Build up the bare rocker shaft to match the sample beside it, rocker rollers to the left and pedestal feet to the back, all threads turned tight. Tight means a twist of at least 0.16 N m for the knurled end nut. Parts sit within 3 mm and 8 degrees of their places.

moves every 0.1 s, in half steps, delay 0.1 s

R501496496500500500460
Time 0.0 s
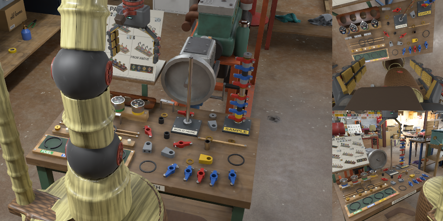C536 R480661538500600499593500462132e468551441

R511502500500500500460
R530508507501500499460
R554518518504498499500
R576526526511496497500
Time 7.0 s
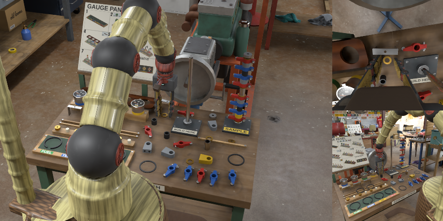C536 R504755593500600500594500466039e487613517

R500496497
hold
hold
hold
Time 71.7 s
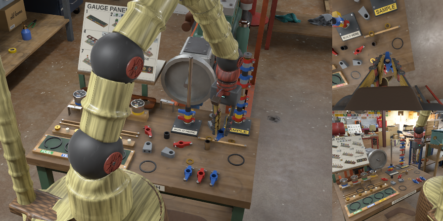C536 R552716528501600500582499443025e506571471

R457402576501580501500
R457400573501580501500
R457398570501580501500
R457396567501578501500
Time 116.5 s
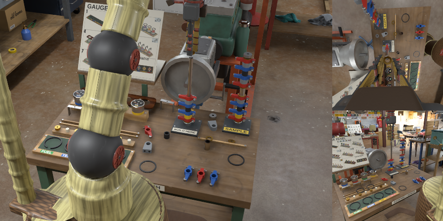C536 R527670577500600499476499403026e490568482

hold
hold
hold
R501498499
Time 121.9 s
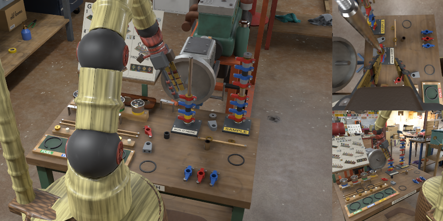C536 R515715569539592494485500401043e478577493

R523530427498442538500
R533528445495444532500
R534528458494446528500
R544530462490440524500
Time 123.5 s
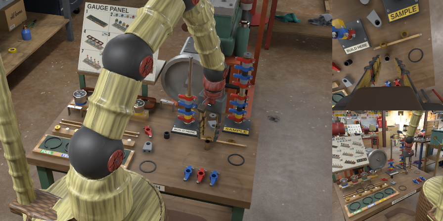C536 R546741541500600500588500452043e511587489

hold
hold
R497496500
hold
hold
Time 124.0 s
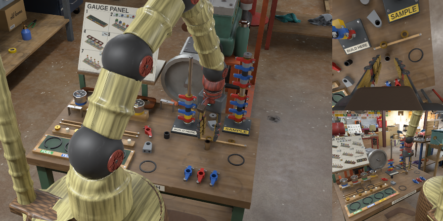C536 R545741541500600500588500452043e511586489

hold
R497506497500500500495
R497518497
R497532497
R499536499
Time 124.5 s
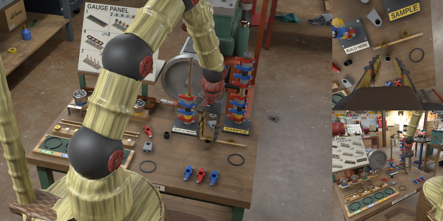C536 R545744541500600500588500452043e512589491

R499532499
R499522499
R500512497
R499504496
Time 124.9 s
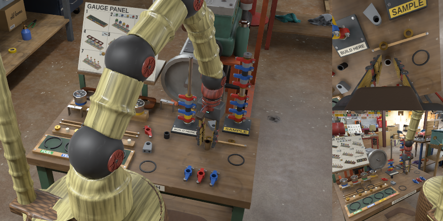C536 R545751541500600499588500452038e514593493

R499498499
R499498499
hold
hold
R499498499501500501474
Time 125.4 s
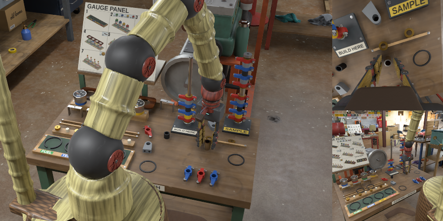C536 R545751541500600500588500452038e514593493

hold
R500500497
hold
hold
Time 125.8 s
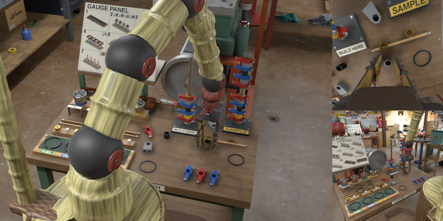C536 R545752541499600500588501452036e514593493

hold
hold
R499498499
hold
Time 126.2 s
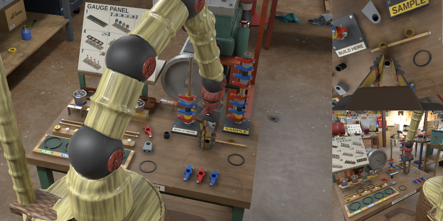C536 R545752541499600500588501452021e514593493

hold
R499476499
R496452501
R489420506501506499500
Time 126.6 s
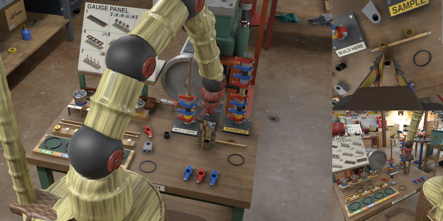C536 R545749541499600500588501452021e513590492

R482398510499516499500
R476376518500532500500
R470368524499548501500
R469366528499564501500
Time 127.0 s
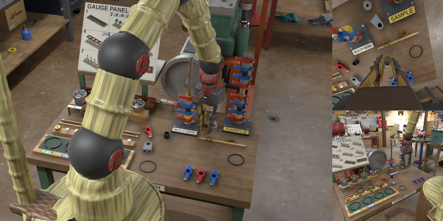C536 R541728544500600501579500439021e504577483

R469366531499574501500
R470368532500578503500
R471368534500578503500
R473368538501576501500
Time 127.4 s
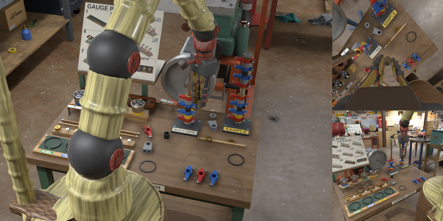C536 R535701551500600500538500408021e494567475

R471370542500574500500
R473378555499566501500
R475394566500554503500
R481426575501536501500
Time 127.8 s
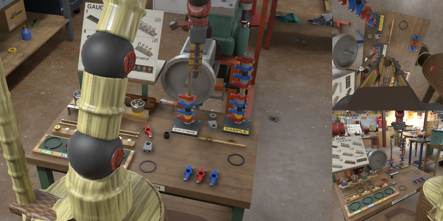C536 R529676561500600500490500401021e489563474

R488452573500520500500
R494478562500508500500
R498488544501504501500
R500496520
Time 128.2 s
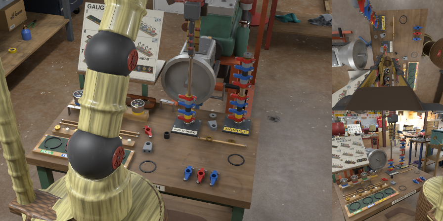C536 R527668575500600499477499403021e490568482

hold
hold
R500496497
hold
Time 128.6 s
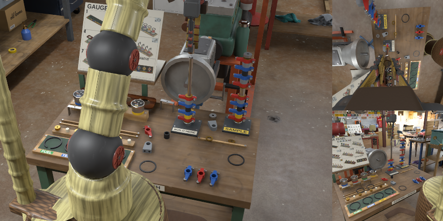C536 R527667577500600500476500403021e490568482

R503506500
R503512500
R503516497
R501514496
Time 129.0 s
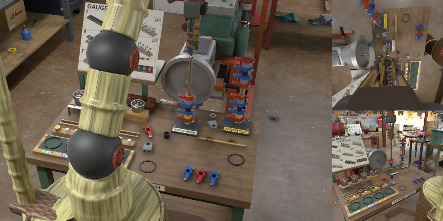C536 R527669577500600500476500403021e490569483

R501516496
R500520497
R500534497
R500548497500500497500
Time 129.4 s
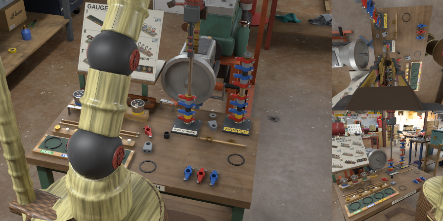C536 R527674577500600500476500403021e491570484

R499560499499500490500
R496566499496500482500
R496560499493500473500
R493552499492500466500
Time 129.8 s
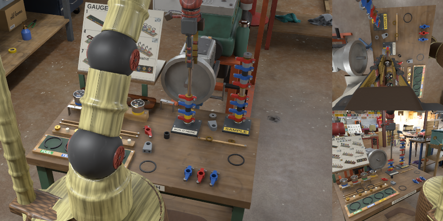C536 R527687577509600498476500403021e488573489

R493546499493498465500
R493548499493498467500
R493556499493500470500
R493564499493500473500
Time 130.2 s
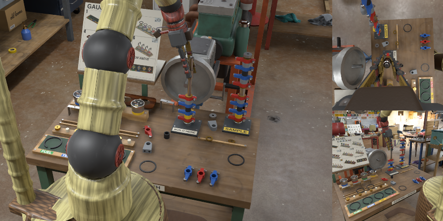C536 R526697577533594492477500403021e482578495

R494566497497500483500
R497560497
R500546497
R500532497
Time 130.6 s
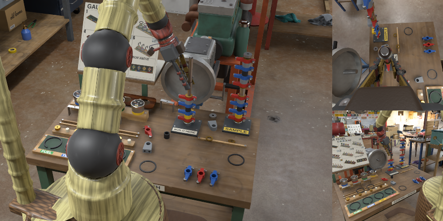C536 R525711577543590490476500403021e481585502

R500514497500500500500
hold
R500496497
hold
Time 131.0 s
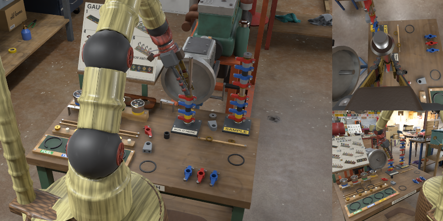C536 R525714577543590489476500403021e481586503

R500496497500500500523
hold
hold
hold
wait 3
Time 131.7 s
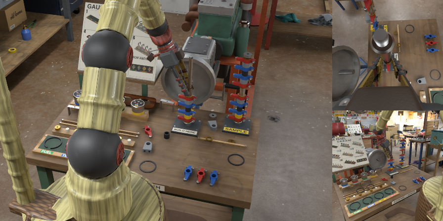C536 R525714577543590489477500403036e481586503

hold
R500494497
R484484501
R466474502
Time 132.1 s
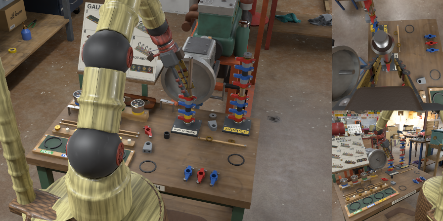C536 R524714578543590489476500403044e480586502

R452466497
R449468483501500501500
R461486454503500509500
R478506426504500518500
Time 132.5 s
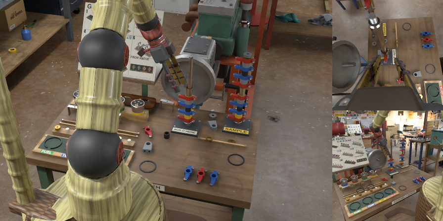C536 R514708575541591491477501403044e475580498

R507528410505500531500
R532542410511500543500
R566558419512500550500
R593564434511502548500
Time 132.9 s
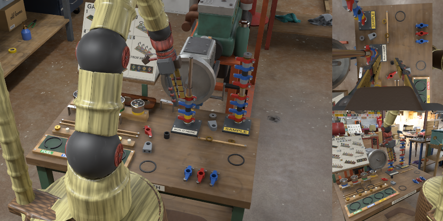C536 R519717557516599497477501403044e486574487

R609568457505502534500
R609568474503500517500
R593562492
R572554502
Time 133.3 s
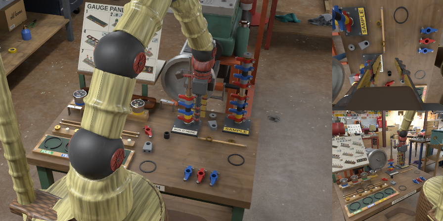C536 R540731551499600500477499403044e506584489

R551540509
R532528510
R515512507
hold
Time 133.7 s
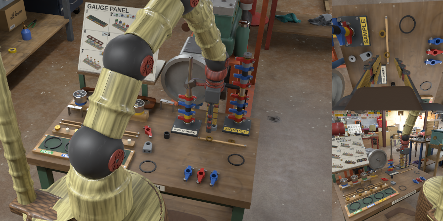C536 R548739553499600500477499403044e511591493

hold
hold
R499520499
R497542500
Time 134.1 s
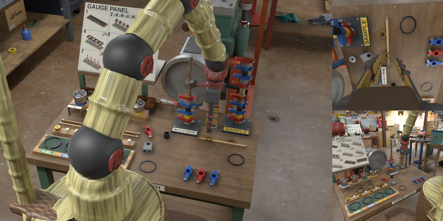C536 R548740553500600500477500403044e511591493

R497558500
R500554503
R499542496
R499524496
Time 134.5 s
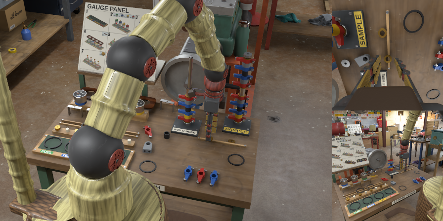C536 R548751553500600499477499403044e514599498

R500506497
R499500499
hold
hold
R500498500500500500473
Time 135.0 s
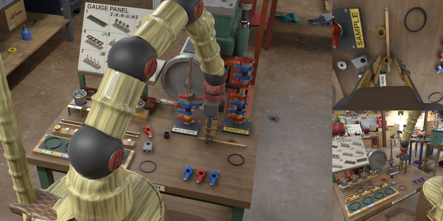C536 R548753553500600500477500403044e514600498

hold
R500498497
R500498497
hold
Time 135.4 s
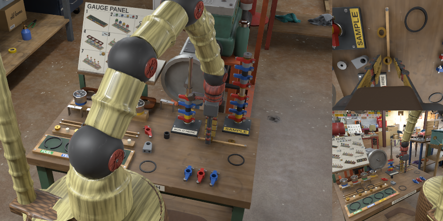C536 R548753553500600500477500403033e514600498

R499498499
hold
hold
hold
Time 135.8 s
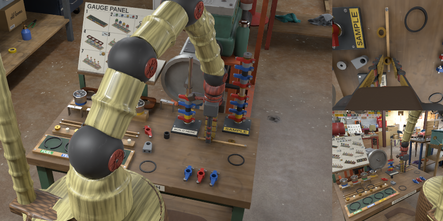C536 R548753553500600500477500403026e514600498

hold
R499478499
R499454499
R500422500
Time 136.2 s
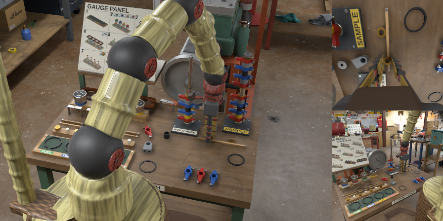C536 R548749554500600500477500403026e513597497

R499400496500500500500
R497378500
R494368506
R488366520
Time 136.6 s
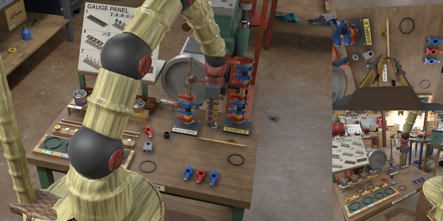C536 R548727554501600501477501403026e507584488

R483370534
R483372545
R481374549
R480374551
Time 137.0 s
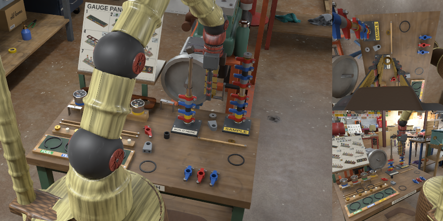C536 R544701562500600500477500403026e501575484

R477374551
R470382546
R460396542
R450424532
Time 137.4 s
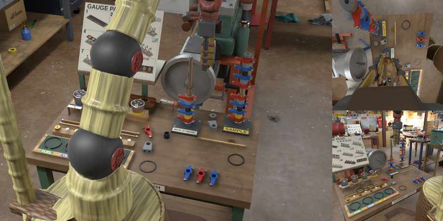C536 R538677572500600500477500403026e495571483

R445452523
R450478512
R463492505
R480500500
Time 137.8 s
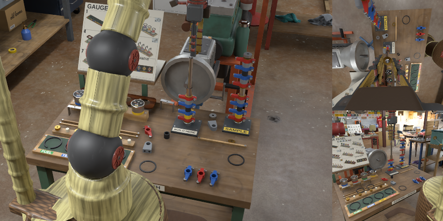C536 R528671576501600500477500403026e490569483

hold
hold
hold
hold
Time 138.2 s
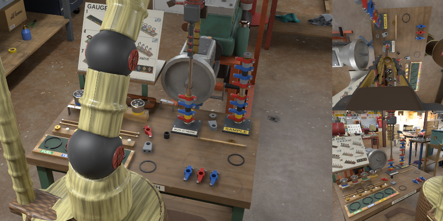C536 R527671577500600500477500403026e490569483

hold
R501496496
R503496494
hold
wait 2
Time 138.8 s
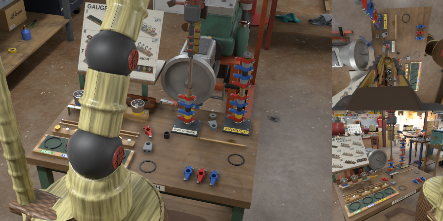C536 R528671576500600500477500403026e490569482

R500498497
R500502500
R499506501
R500508500
R500508497
